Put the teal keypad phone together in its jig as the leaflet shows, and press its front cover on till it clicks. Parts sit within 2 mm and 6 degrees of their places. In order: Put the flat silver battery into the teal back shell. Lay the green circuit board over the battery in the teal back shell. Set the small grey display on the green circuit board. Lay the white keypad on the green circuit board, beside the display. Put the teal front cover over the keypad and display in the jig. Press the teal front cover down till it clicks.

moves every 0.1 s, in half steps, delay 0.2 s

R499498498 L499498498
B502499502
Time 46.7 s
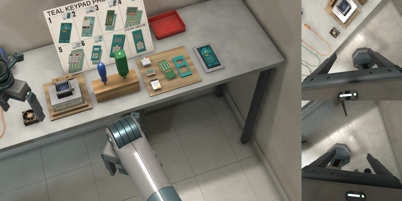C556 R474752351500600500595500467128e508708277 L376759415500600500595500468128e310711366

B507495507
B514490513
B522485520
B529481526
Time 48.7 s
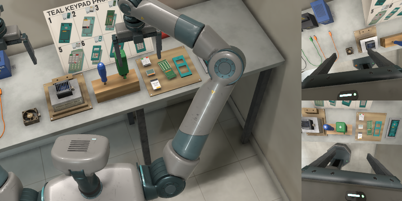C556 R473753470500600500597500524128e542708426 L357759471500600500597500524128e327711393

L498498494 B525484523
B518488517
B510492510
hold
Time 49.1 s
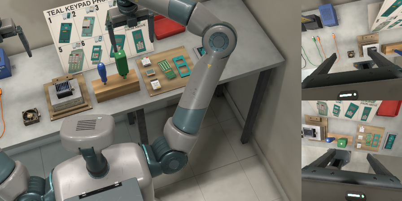C556 R468753485500600500595500531128e540708446 L352759478500600500595500531128e328711397

hold
hold
hold
hold
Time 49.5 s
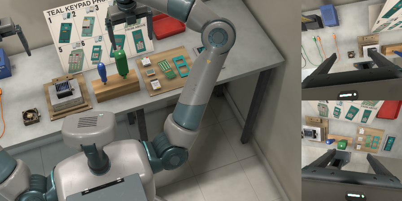C556 R468752485500600500595500531128e540708447 L351759477500600500595500531128e328711398

hold
hold
hold
R507508496500538500460
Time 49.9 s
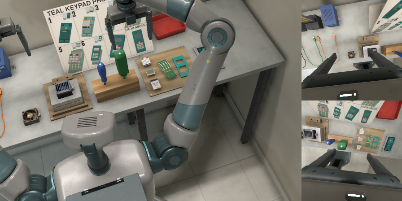C556 R467753486500600500595500531128e540708447 L351759478500600500595500531128e328711398

R514518498500578500460e512500490
R520526496500606500460e519506493
R522528496500616500500e522510498
R524530495500618500500e526518505
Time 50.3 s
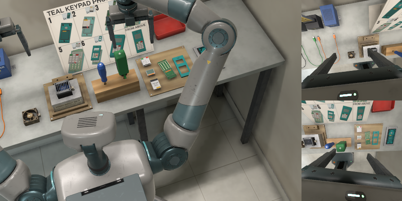C556 R469755486500600500600500497128e542708446 L351759478500600500595500531128e328711398

R522534496500618500460e528522511
R522536496500618500470e528524511
R522538496500618500500e527524509
R524542495500618500500e529528513
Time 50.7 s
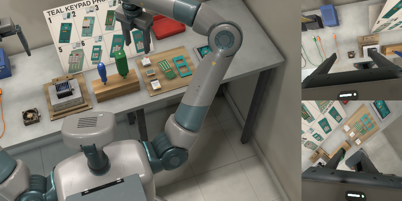C556 R473761485500600500574500433058e547712447 L351759478500600500595500531128e328711398

R521544494500618500500e529528513
R521548494500618500500e529528513
R522552496500618500500e529532515
R522558496500618500500e530532512
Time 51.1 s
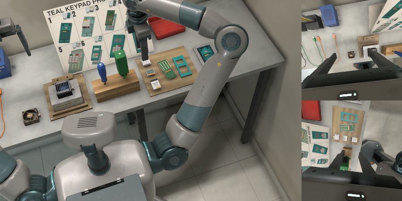C556 R477769485500600500514500401058e552716448 L351759478500600500595500531128e328711398

R522566496500620500500e529534515
R522576496500618500500e533542520
R521588494500618500500e534552526
R519600495500612500500e534562532
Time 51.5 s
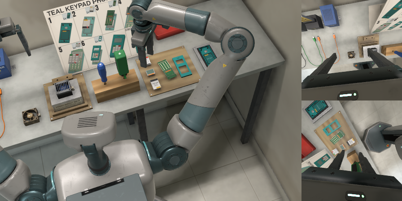C556 R481780485500600500447500415058e558722450 L351759478500600500595500531128e328711398

R517612495500596500500e533578543
R513614496500574500500e530584548
R510598497500546500500e521568538
R503572497500524500500e511544526
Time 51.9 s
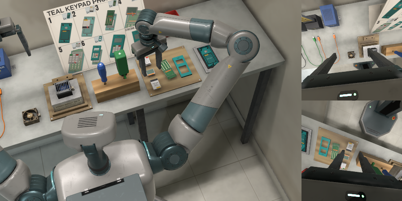C556 R484798484500600500409500458058e564734456 L351759478500600500595500531128e328711398

R501540496
R499516496
hold
hold
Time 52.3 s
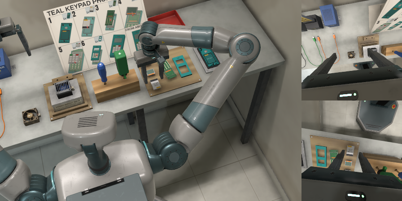C556 R484808484500600500405500468058e565740459 L351759478500600500595500531128e328711398

hold
R499498498
hold
R499496496
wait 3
R504516501502502499488
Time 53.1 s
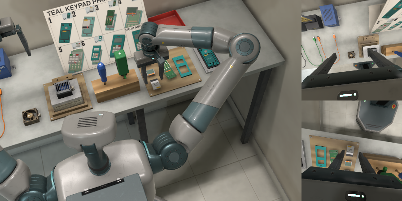C556 R484808484500600500405500468058e565740459 L351759478500600500595500531128e328711398

R510536506
R510546506
R507542502
R502532499
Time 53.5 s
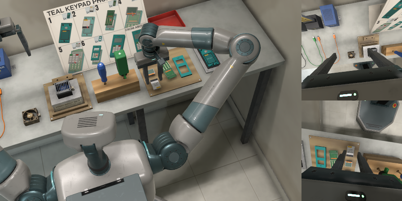C556 R485812485500600500405500469046e566742460 L351759478500600500595500531128e328711398

R499520498
hold
hold
hold
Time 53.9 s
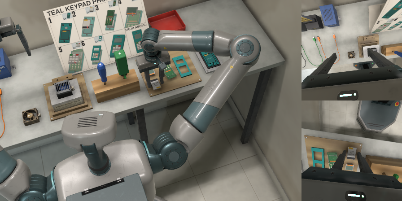C556 R486817485500600500405500469046e567744461 L351759478500600500595500531128e328711398

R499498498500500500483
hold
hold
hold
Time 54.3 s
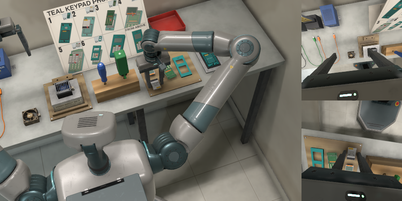C556 R486817485500600500405500469033e567744461 L351759478500600500595500531128e328711398

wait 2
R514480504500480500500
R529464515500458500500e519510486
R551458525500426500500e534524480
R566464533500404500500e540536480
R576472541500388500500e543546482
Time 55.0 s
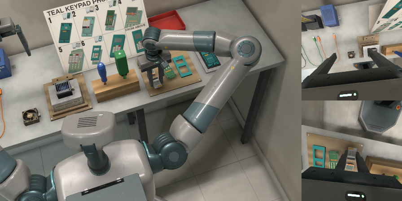C556 R488814487500600500411500455034e570746459 L351759478500600500595500531128e328711398

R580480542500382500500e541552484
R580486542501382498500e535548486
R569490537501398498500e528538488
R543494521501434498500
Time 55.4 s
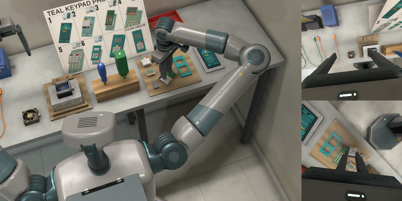C556 R501810494499600500455499410029e578755455 L351759478500600500595500531128e328711398

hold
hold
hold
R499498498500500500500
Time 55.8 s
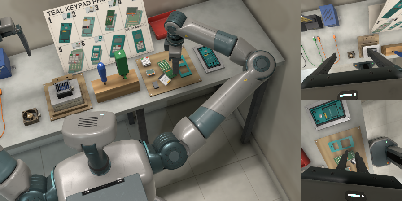C556 R509809497500600500491500400029e580758454 L351759478500600500595500531128e328711398

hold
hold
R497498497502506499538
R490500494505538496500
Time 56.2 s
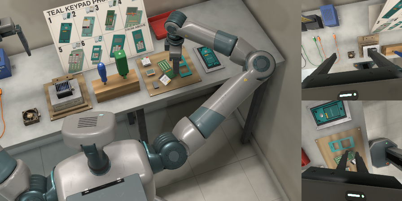C556 R509809498500600500491500400029e580758454 L351759478500600500595500531128e328711398

R483500490508576491500
R478502488514602490500e474464511
R475502486516612491500e472458510
R475502486521616494500e473454506
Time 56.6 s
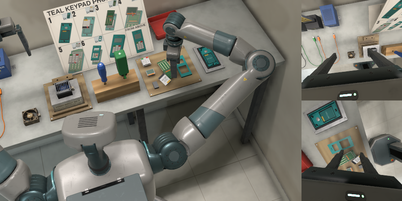C556 R507809497503600502465503406067e578755455 L352759478500600500595500531128e328711398

R477502484522616496500e467454509
R477502486524616497500e463452510
R475504486527616499500e460452511
R475504486529616500500e457450510
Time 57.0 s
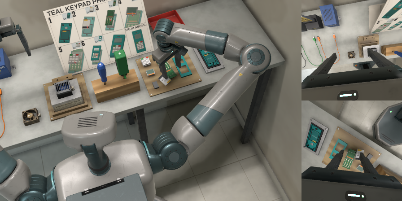C556 R503810495512599509415515449067e573747456 L351759478500600500595500531128e328711398

R475504484532616503500e453450511
R475504486535614505500e451448510
R475506486537612506500e448452515
R477512486538608508500e451472524
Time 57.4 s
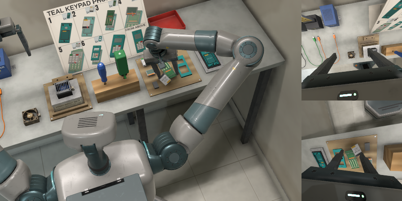C556 R499811493520597516403517517067e565738458 L351759478500600500595500531128e328711398

R480514487536600509500e454480528
R485512492525568507500
R492504494514536504500
hold
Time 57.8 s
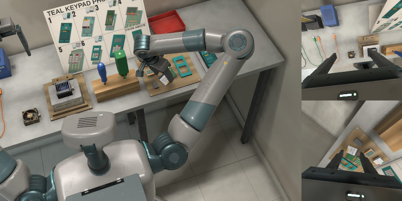C556 R495813491528594521431504572067e558734461 L351759478500600500595500531128e328711398

hold
hold
hold
R503512503
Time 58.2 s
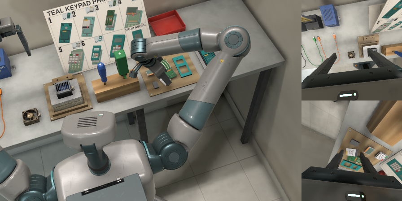C556 R495814491529593522438500579067e557733462 L351759478500600500595500531128e328711398

R506524507e507528517
R508526506e510536520
R505518503e509534518
hold
R499502498
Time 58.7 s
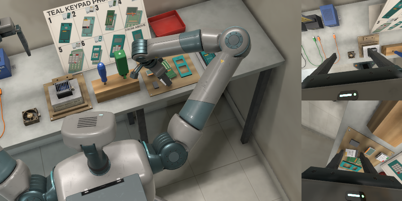C556 R496817492529593522438500579067e559738464 L351759478500600500595500531128e328711398

hold
hold
R501498498500500500481
hold
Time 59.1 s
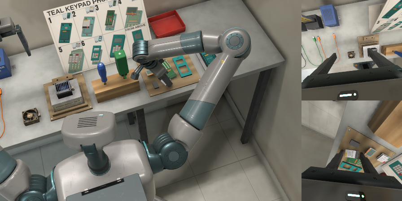C556 R496818492529593522438500579067e559739464 L351759478500600500595500531128e328711398

hold
R499498498
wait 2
R512480505493482498500
R526464511486462496500
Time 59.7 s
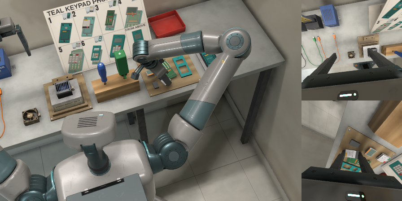C556 R496818492529593522438500579052e559739464 L351759478500600500595500531128e328711398

R543458521477436494500e556542478
R556464528473418491500
R563472532468406490500
R568480535468400490500
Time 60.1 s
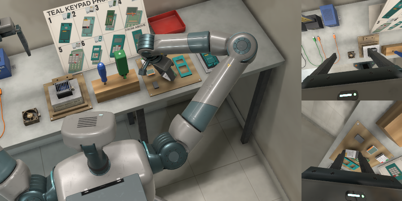C556 R502813495525595520417510555052e567745461 L351759478500600500595500531128e328711398

R568484535471396492500
R570488534471394494500e548550472
R568490535474392495500e542544471
R568492535474392495500
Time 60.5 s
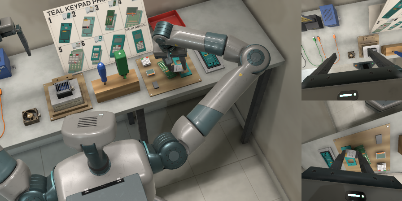C556 R513810501518597515402519496052e577755456 L351759478500600500595500531128e328711398

R568494535476392496500
R568498535479392498500
R570500534480392502500
R568502533482390503500e520530484
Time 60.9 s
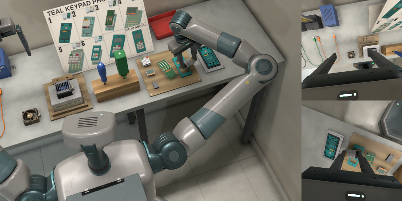C556 R525809508512599509424515437052e583762452 L351759478500600500595500531128e328711398

R568504533484390502500e515522487
R568510533487390504500e512520490
R568514535487390506500
R561520531489402505500
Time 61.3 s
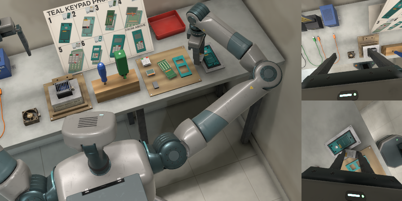C556 R537810514505600504478505403052e587767449 L351759478500600500595500531128e328711398

R548526524493422506500
R531524514497448503500
R516514506
R504504501500488500500
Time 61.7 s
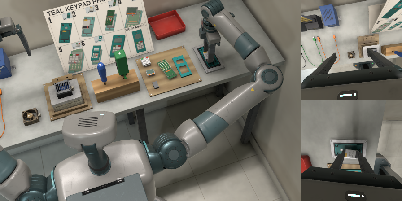C556 R546815519500600500526500403052e588771448 L352759478500600500595500531128e328711398

hold
hold
R499498498
hold
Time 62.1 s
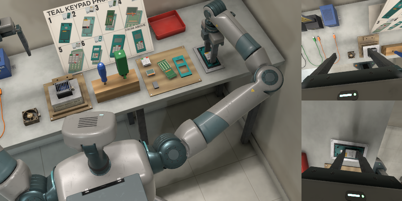C556 R547816519500600500531500405052e588772448 L351759478500600500595500531128e328711398

hold
R499500498
R499502498
R499506498
R499506498
R499506498
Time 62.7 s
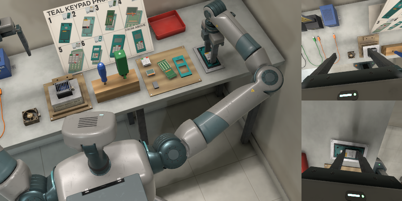C556 R547816519500600500531500405052e588772448 L351759478500600500595500531128e328711398

R499508498
hold
hold
R499500498
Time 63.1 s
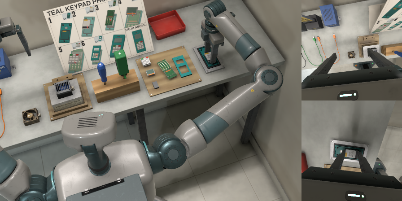C556 R547816519500600499531499405052e588772449 L351759478500600500595500531128e328711398

R499496498
hold
R499496498
hold
hold
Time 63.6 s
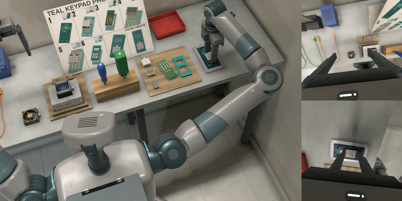C556 R547816519500600500531500405052e588772449 L351759478500600500595500531128e328711398

R498500499
R498504499
R498506499
R499508498
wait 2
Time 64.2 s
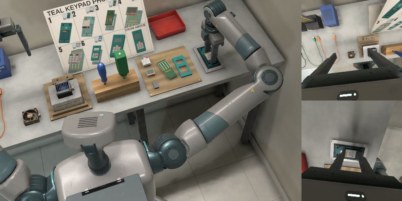C556 R547816519500600499531499405052e588772449 L351759478500600500595500531128e328711398

R499502498
R499496498
hold
hold
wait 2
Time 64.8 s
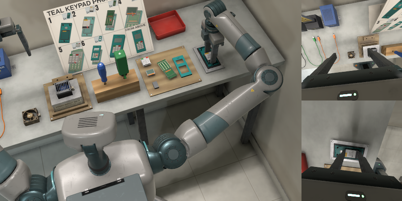C556 R547816519500600500531500405052e588772449 L351759478500600500595500531128e328711398

R497500497
R497504497
R499506496
R499508498
hold
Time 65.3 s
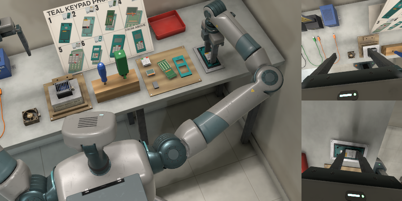C556 R547816519500600500531500405052e588772449 L351759478500600500595500531128e328711398

hold
R499502498
R499496498
hold
R499496498
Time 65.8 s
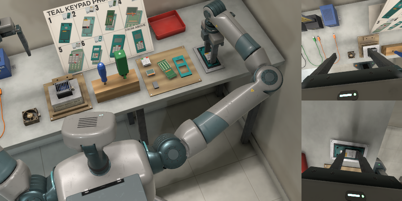C556 R547816519500600499531499405052e588772449 L351759478500600500595500531128e328711398

hold
hold
R499502498
R499504498
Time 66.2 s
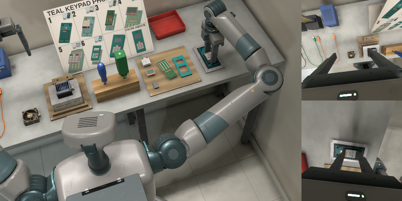C556 R547816519500600500531500405052e588772448 L351759478500600500595500531128e328711398

R499506498
R499508498
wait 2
R499498498500500500500
hold
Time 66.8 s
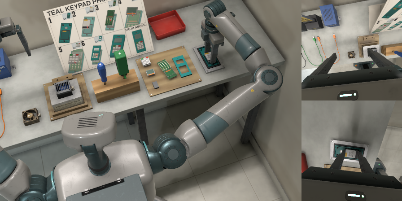C556 R547816519500600499531499405052e588772449 L351759478500600500595500531128e328711398

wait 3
R499498498500500500500
hold
hold
R499498496500500500510
R499498496500500500503
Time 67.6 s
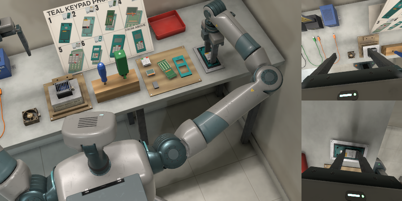C556 R547816519500600499531499405052e588772449 L351759478500600500595500531128e328711398

R499496496
R498494499502500499500
R498490499504500501500
hold
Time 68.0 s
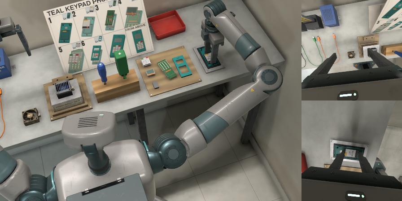C556 R547816519500600498531498405055e588772449 L351759478500600500595500531128e328711398

hold
R499498498
R499498498500500500460
R499500498500500500460
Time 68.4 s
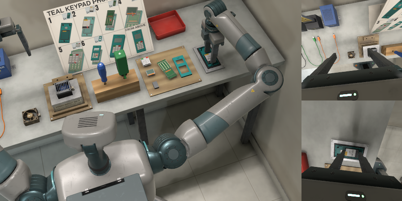C556 R547815519500600500531500405055e588772448 L351759478500600500595500531128e328711398

R499500496500500500462
hold
hold
hold
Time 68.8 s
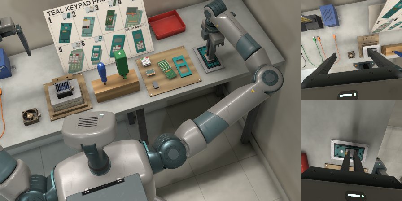C556 R547816519500600500531500405013e588772448 L351759478500600500595500531128e328711398

R498504499
R499510498
R499514498
R499514498
hold
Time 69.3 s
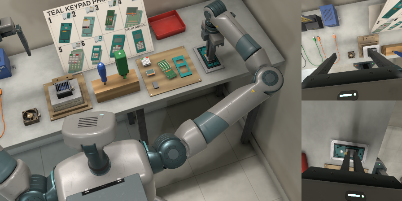C556 R547817519500600500531500405013e589773448 L351759478500600500595500531128e328711398

hold
hold
R479486493500516500540
R457464487500536500540
